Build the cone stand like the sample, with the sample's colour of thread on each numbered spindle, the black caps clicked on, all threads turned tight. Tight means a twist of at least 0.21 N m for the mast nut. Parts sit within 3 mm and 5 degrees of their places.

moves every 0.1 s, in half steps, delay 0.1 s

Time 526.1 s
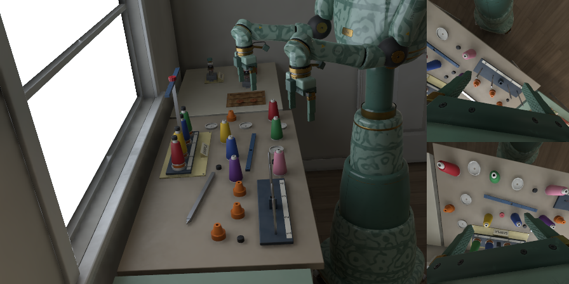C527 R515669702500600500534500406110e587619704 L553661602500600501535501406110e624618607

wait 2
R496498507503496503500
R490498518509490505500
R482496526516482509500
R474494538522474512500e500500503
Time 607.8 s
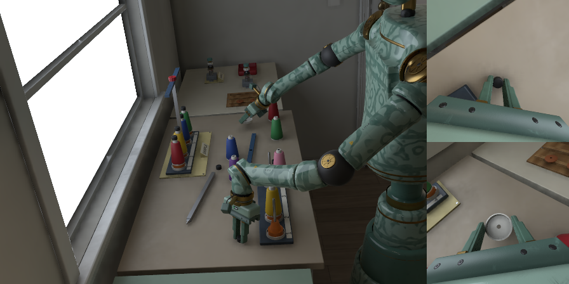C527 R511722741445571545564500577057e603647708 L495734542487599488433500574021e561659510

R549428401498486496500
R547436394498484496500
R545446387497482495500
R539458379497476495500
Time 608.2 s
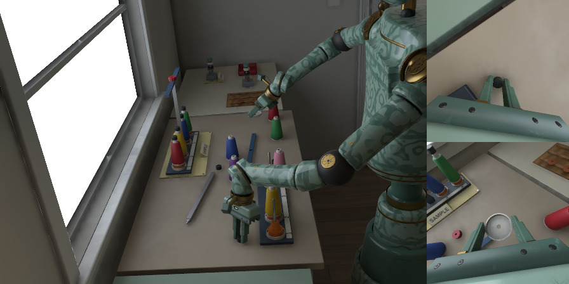C527 R520707721443572539555499583057e614635717 L495734542487599489433500574021e561659510

R534470375497470497500
R530480371497468497500
R528488367498468496500
R525492364498468496500
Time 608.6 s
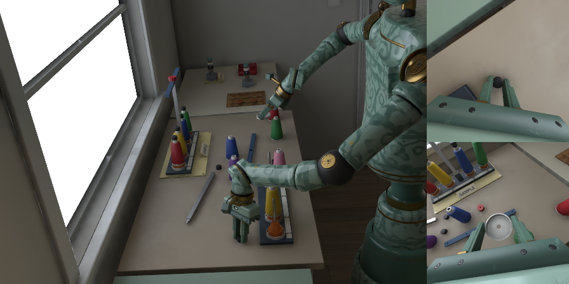C527 R528700695438574526538499593057e617632718 L495733542487599488433500574021e561659510

R527494365497470497500
R527492365497470497500
R525492367499468499500
R525492367497468500500
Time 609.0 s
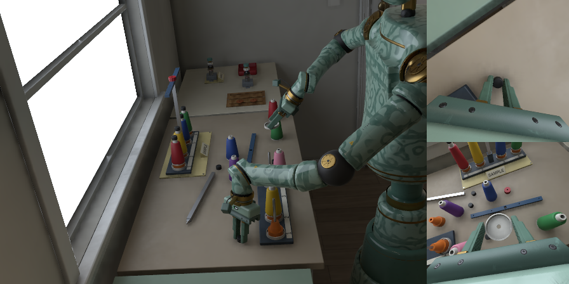C527 R533699668436576511517499599057e614639715 L495733542487599488433500574021e561659510

R525492367497470503500
R527492368499470504500
R526492370500468503500
R525490367497466503500
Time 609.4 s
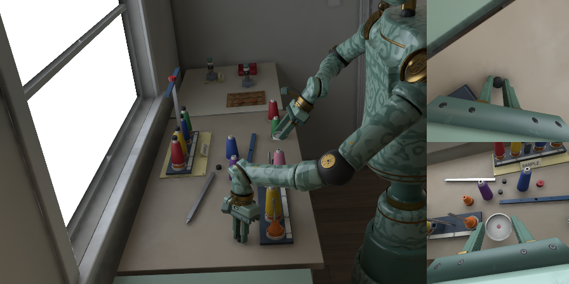C527 R538698640434575496494500600057e607652706 L495733542487599488433500574021e561659510

R520488367497466503500
R504482369497464506500
R487476380499464507500
R478474411499470507500
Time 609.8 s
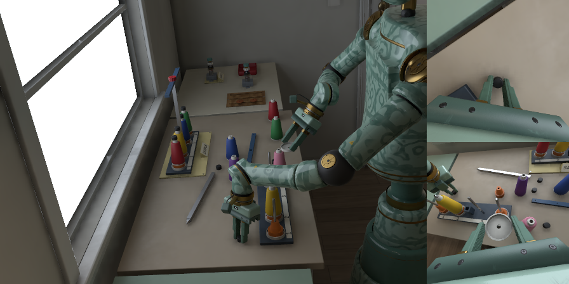C527 R542695612435573479470501595057e598664692 L495733542487599488433500574021e561659510

R476478440497478506500
R484488473
R495496493499496501500
R500498500
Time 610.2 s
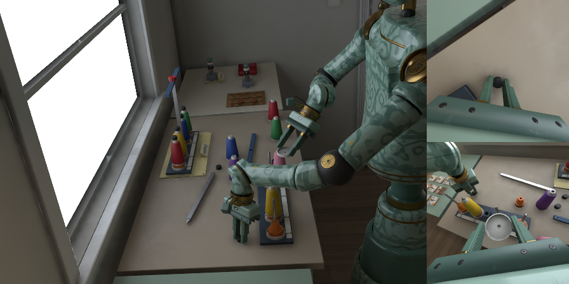C527 R537691598437571468455500589057e589664685 L495734542487599488433500574021e561659510

hold
hold
hold
hold
R472502486
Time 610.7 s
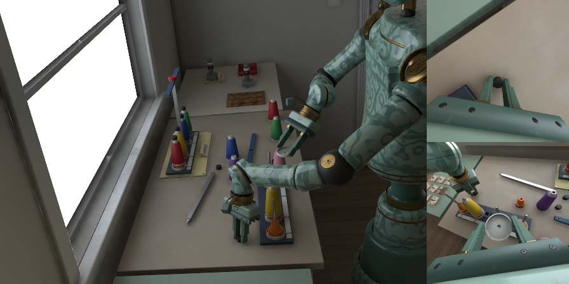C527 R537691598437570468455500589057e589664685 L495733542487599489433500574021e561659510

R443504470
R432504465 L500500500
R442504469
R465508482500500500500
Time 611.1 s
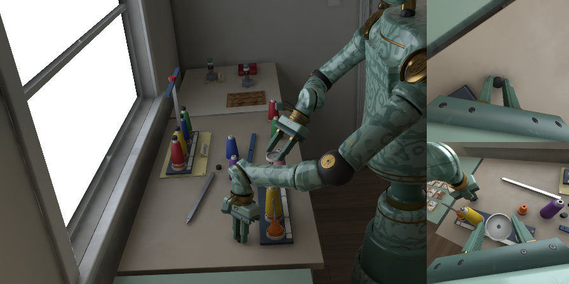C527 R526692593437571468455500589057e583664680 L495734542487599489433500574021e561659510

R490514493
R500520500
R501526501
R501536501
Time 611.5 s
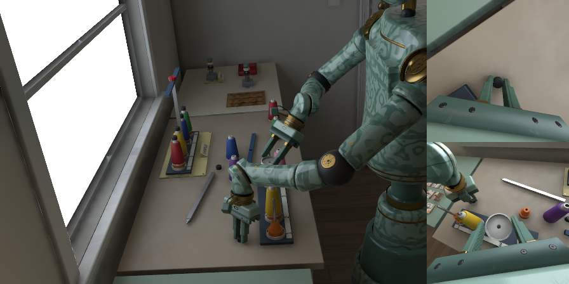C527 R523695591437571468455500589057e581664677 L495733542487599488433500574021e561659510

R501550501
R501566501
R501578501
R503586500
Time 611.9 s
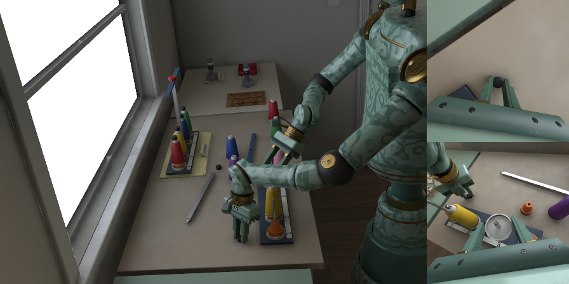C527 R523707591437571468455500589057e584666676 L495733542487599489433500574021e561659510

R503584500
R501572501
R501556501
R501540501
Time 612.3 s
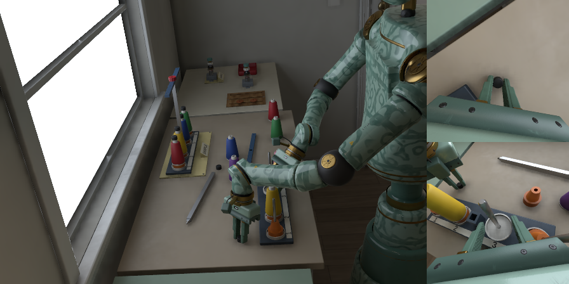C527 R523723591437571468455500589057e587670674 L495733542487599489433500574021e561659510

R501528501
R503514500
hold
hold
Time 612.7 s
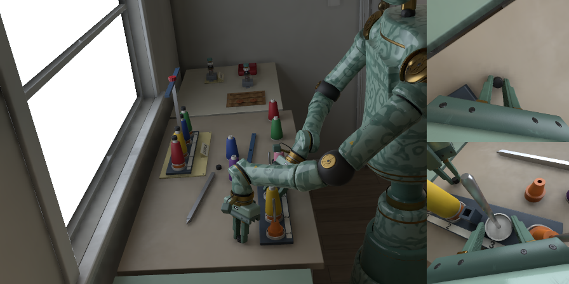C527 R523728591437570468455500589057e588672672 L495733542487599488433500574021e561659510

R500502500501498499510
R500502500501498499507
R500500500500500500500
hold
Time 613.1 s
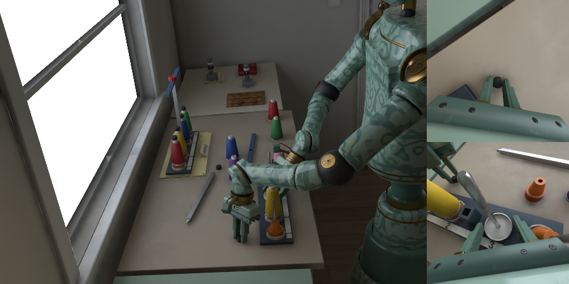C527 R523729591437571468454500589064e588671672 L495734542487599489433500574021e561659510

R503480500 L501480501
R500452500 L501448501
R500420500 L509414505500504500500
R500392500 L520388510501514499500
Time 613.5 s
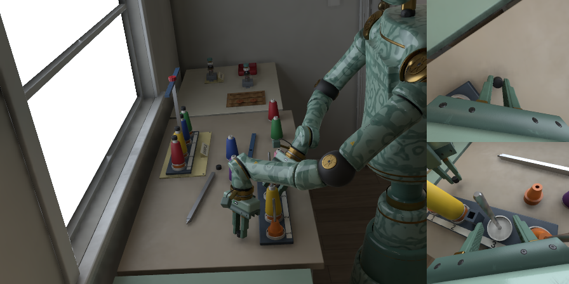C527 R523722591437571468455500589064e588670673 L495727542487598489433500574021e561658508

R500376500 L531374517501522499500
R500372503 L537370522500524497500
R502388528500508497504e483474519 L548384530500532497500
R505416569501520493500 L564406539500546497500
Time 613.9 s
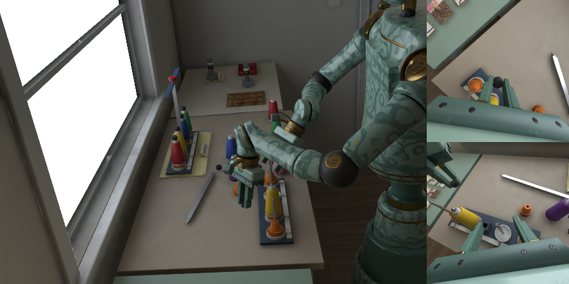C527 R524697592437571468455500589065e583664677 L502701546485599491445499584021e560653498

R511452604502528491500 L583440551500558497500
R512480624502532491500 L601474561499568499500
R514496634502534491500 L598500558499566499500
R514502637504538493500 L576508547500552500500
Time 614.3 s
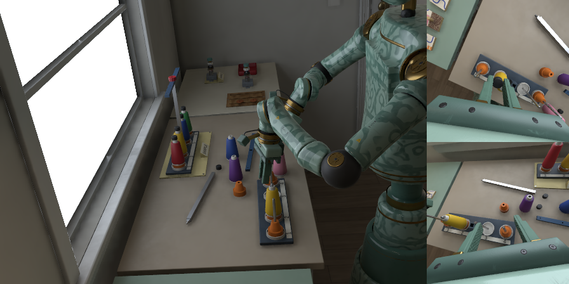C527 R526688614436575481473502596068e586659688 L520691557483598498485500599021e560650494

R513502638503540494500 L548508530501534499500
R514502637504540496500 L522504514
R514500637504540496500 L507500504
R516502635504538496500
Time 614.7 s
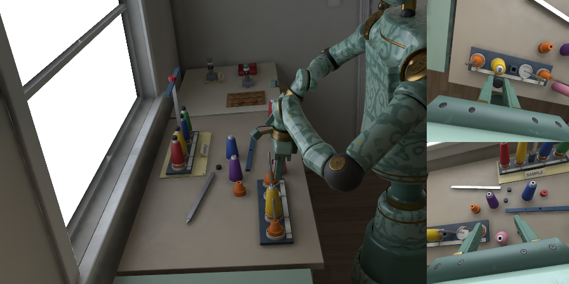C527 R529689642436577500500500600068e598651703 L528692562483599502505499600021e562652494

R516502638503538494500
R517500636504538496500
R517500636504538498500
R516498635504538501500
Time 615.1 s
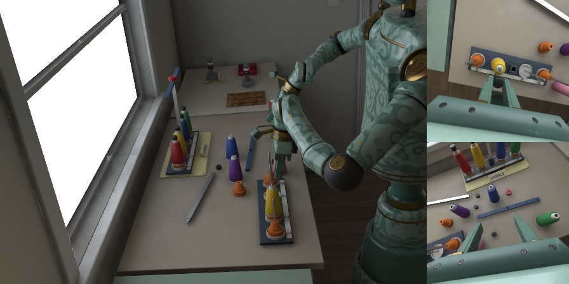C527 R532689670441579518527498596068e609639714 L528692562483599502505499600021e561652494

R517498634504538504500
R517498634505538507500
R517498634506536508500
R519496635507536507500
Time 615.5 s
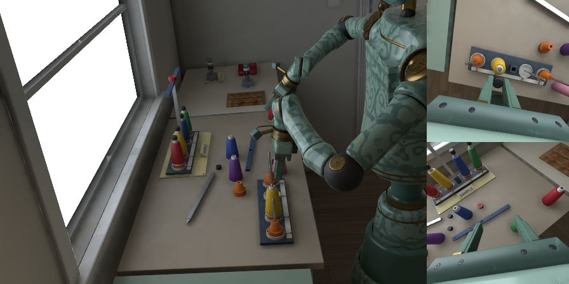C527 R535689698446576536552497585068e619626720 L528692562483599502505499600021e561652494

R518496632506536505500
R518498632506538505500
R520502633507538507500
R520508631508536510500
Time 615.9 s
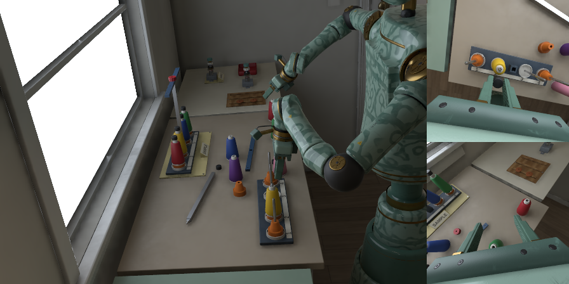C527 R539688726454572552573496569068e624617721 L528692562483599502505499600021e561652494

R518518626508534510500
R516528620509534511500
R513538593508526510500
R510544555
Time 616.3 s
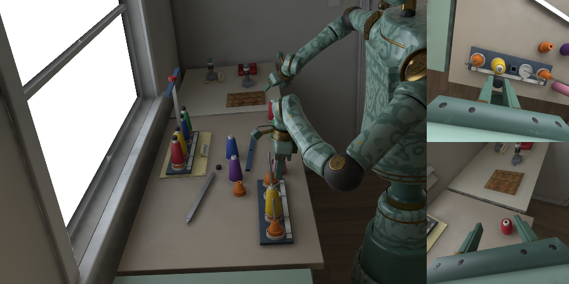C527 R543693752464566566587499548068e624618721 L528692562483599502505499600021e561652494

R505538521
R502520504
hold
hold
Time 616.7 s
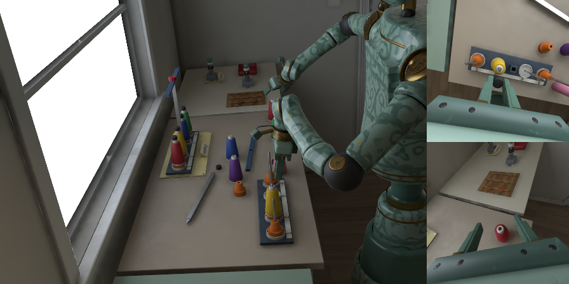C527 R544699757465565568589500546068e623623721 L528692562483599502505499600021e561652494

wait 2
R496526502501502501500 L480504501497500503500
R493554505 L465510503496500504500
R493572505 L470516503
R497570503 L487520502499500501500
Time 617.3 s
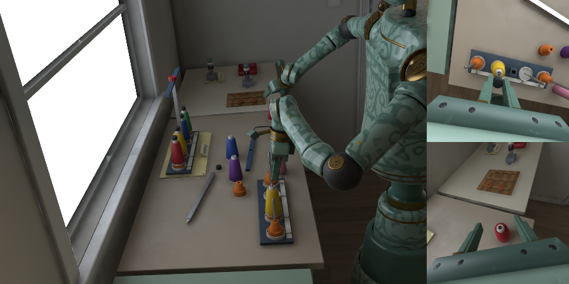C527 R543704758465564569589500545068e621628720 L525693562482598500505501600021e561653496

R501560499 L500522500
R503548497 L503522500e512518505
R501526499 L501516499e511516502
L500512500
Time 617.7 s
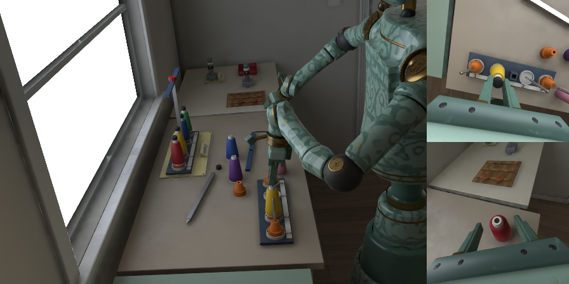C527 R543717758465564569589500545068e618637716 L523697563481598499505502600021e562655497

L500506497
hold
hold
R500500500500500500468
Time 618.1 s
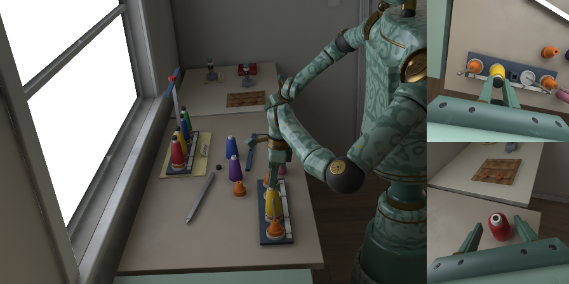C527 R543718758465564569589500545068e618638716 L523699563481598500505501600021e563657497

hold
hold
hold
L499500499500500500513
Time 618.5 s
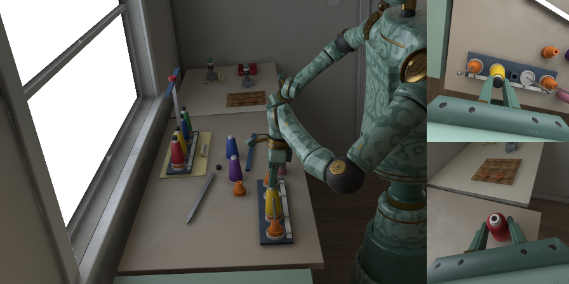C527 R543718758465564569589500545040e618638716 L523699563481598500505501600021e563657497

R501498499500500500495
hold
hold
R500498500 L501496501
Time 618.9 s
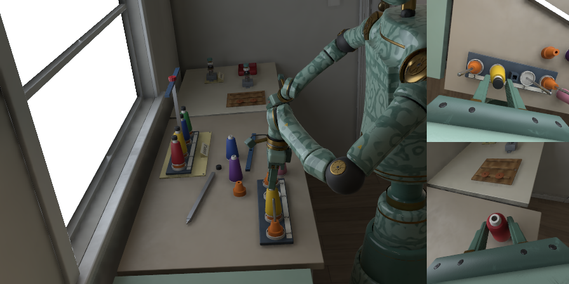C527 R543718758465564569589500545040e618638716 L523699562481598500505501600034e563657497

L501484501
L500472500
L496474499
L493484502
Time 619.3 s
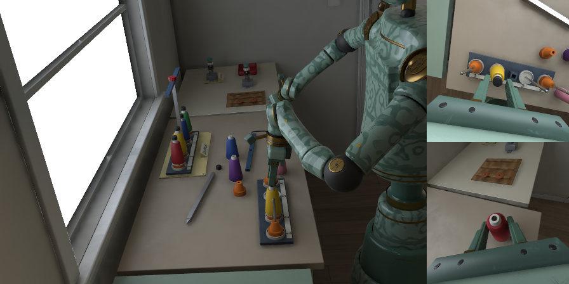C527 R543718758465564569589500545040e618638716 L523695562481598500505501600034e562655497

hold
L497496500
hold
L501500499500500500474
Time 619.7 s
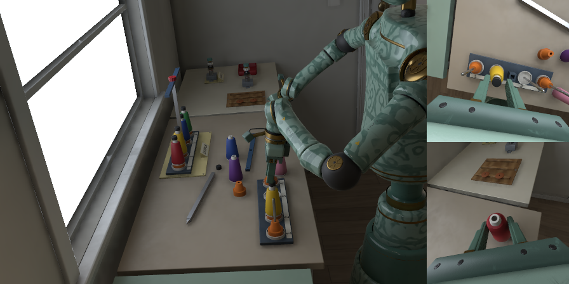C527 R543718758465564569589500545040e618638716 L522694563481598500505501600034e561654498

hold
hold
L500498500
L500504500
L500514500
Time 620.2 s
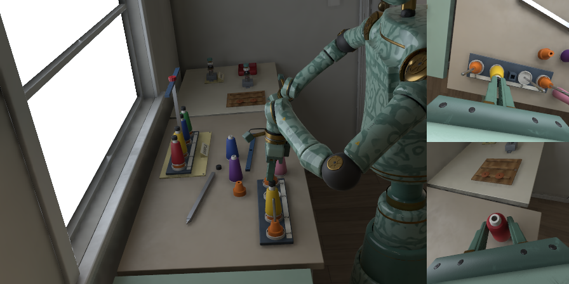C527 R543718758465564569589500545040e618638716 L522694563481598500505501600006e561654497

L501522499
L499522499
L499526499
L497532497
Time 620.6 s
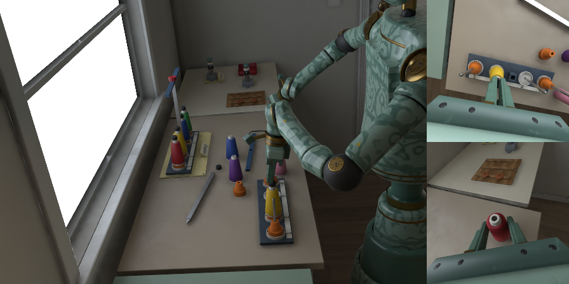C527 R543718758465564569589500545040e618638716 L522696563481598500505501600006e562655498

L497536497
hold
hold
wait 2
R493500499
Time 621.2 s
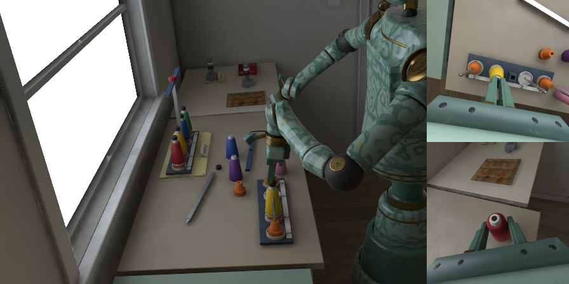C527 R543718758465564569589500545040e618638716 L522696563481598500505501600006e562655498

R490500499
R492500500
hold
hold
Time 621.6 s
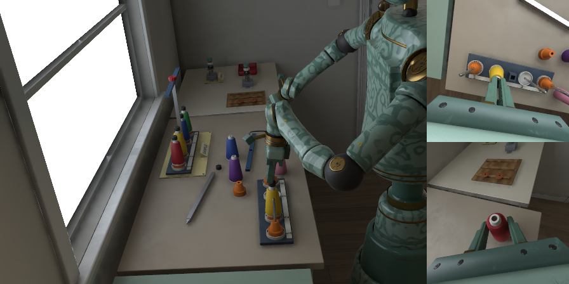C527 R543718758465564568589500545040e617638716 L522696563481598500505501600006e562655498

L499512499
R496494499 L499486499
R497466497 L494458497499500501500
R501434496 L487430494500498506500e480464495
R502406483499496499500 L475406489500496508500e474450493
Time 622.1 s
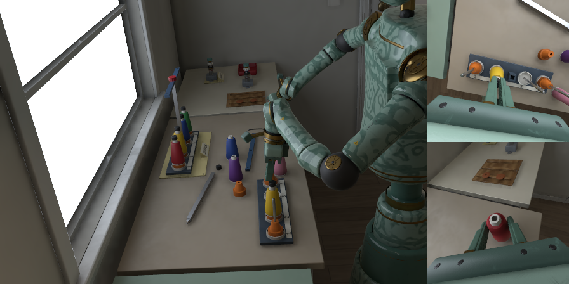C527 R542716758465564569589500545040e618636717 L521693563482598499505502600006e560652497

R498390466499494499500 L464392484500496508500
R494382449497490497500 L455384481500496508500
R493384440497490497500 L455382481500496508540
R492394428497490497500 L458382481500494508540
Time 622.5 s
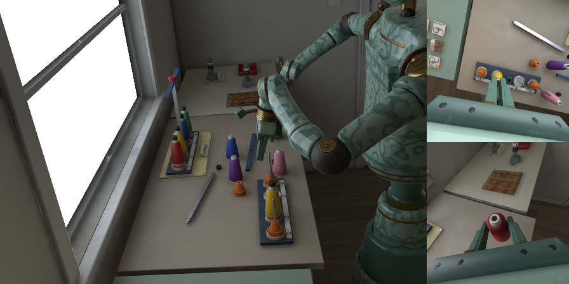C527 R541694751463565566587499549040e623621721 L514671560476597499502501600006e553639496

R491402417497488497500 L458380481502494510540e477422501
R489422401496482496500 L459388482502496510524
R487442386496478496500 L461396484500496508500
R485464373496474496500 L467414486500496508500
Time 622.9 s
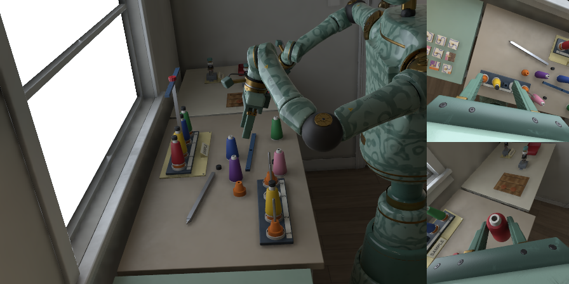C527 R539674734458567561582499557040e627611722 L505647556469595499499500600065e549623495

R483484366497472497500 L478440491
R484496365497472497500 L488470495
R484500362497472497500
R485500361496474496500
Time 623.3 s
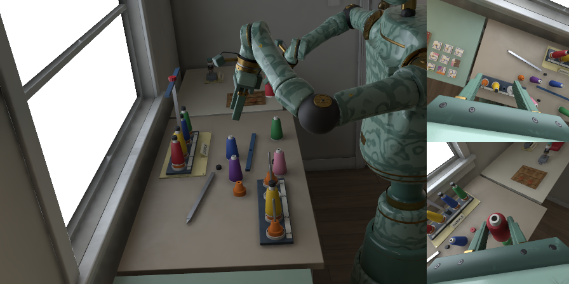C527 R537669708450570551570498572040e622618721 L500634554466594499497500600066e547613496

R487500365496474496500e433576472
R486500366496474499500
R487500365496474499500
R487500365497474497500
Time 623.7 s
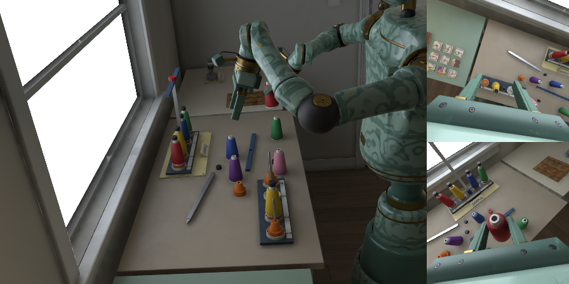C527 R534669680443572539555499584040e609634716 L500634554466594499497500600066e547613496

R489500366497474497500
R489500366499474499500
R489500366497474500500
R489498366497474503500
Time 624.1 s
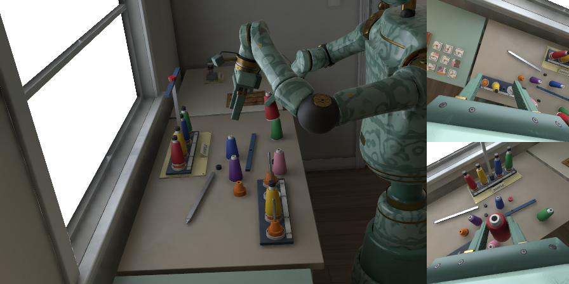C527 R531670652438574526538499592040e591648701 L500634554466594499497500600066e547613496

R490498367499474504500
R489498366499474504500
R489498366499474504500
R490498367499474504500
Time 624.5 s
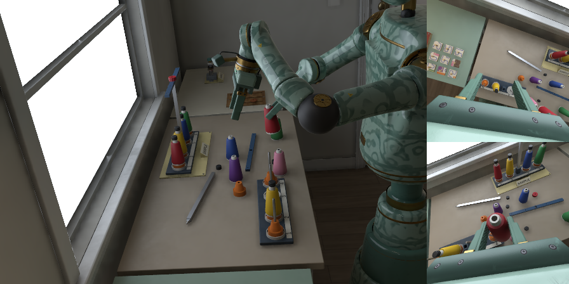C527 R528670623433573514521501598040e577656682 L500634554466594499497500600066e547613496

R491498366499474504500
R491498366499474504500
R491498366499474504500
R490498365497472506500
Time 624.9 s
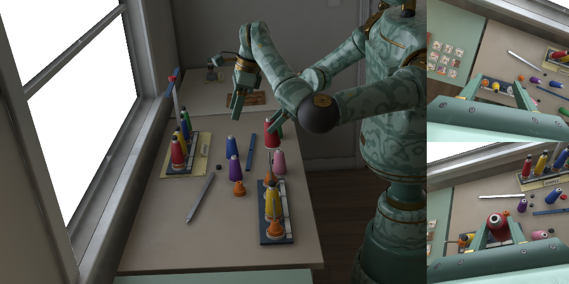C527 R526670596430571501503501600040e568657662 L500634554466594499497500600066e547613496

R490500367497472506500
R490504370497472506500
R489510369499472504500
R489520375499474507500
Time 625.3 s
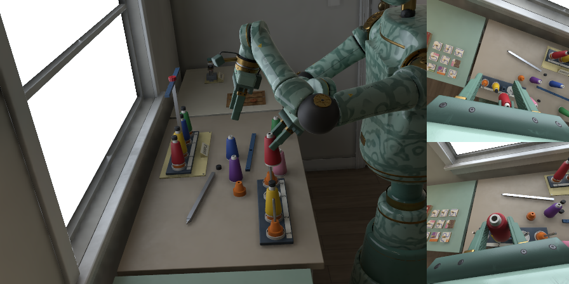C527 R523670567428568487484501599040e561652644 L500634554466594499497500600066e547613496

R491528382499478507500
R493530413497484506500
R496528448497488503500
R497518479 L501498501
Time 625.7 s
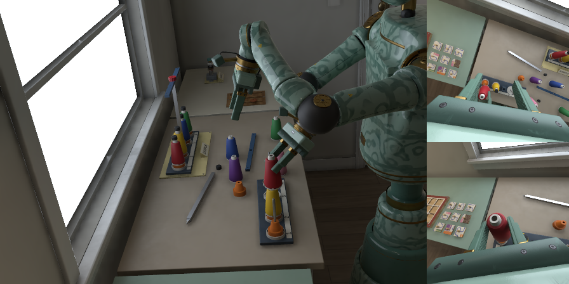C527 R521675543428565477469500595040e560647628 L500634554466594499497500600066e547613496

hold
R499502501500500500500
hold
hold
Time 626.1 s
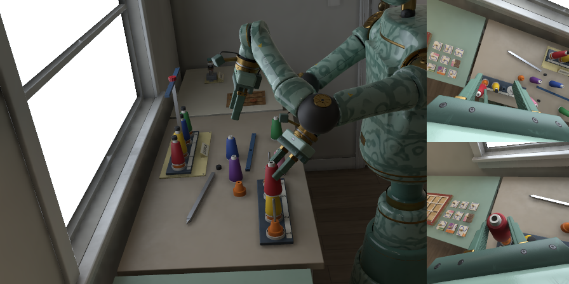C527 R521677540428565474466500594040e561647627 L500634554466594499497500600066e547613496

hold
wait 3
R504498501
R507498501
hold
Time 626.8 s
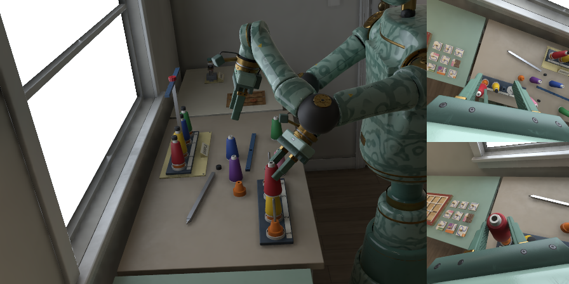C527 R521677541428565474467500594040e561647627 L500634554466594499497500600066e547613496

hold
hold
R499504501
R499510501
R499516501
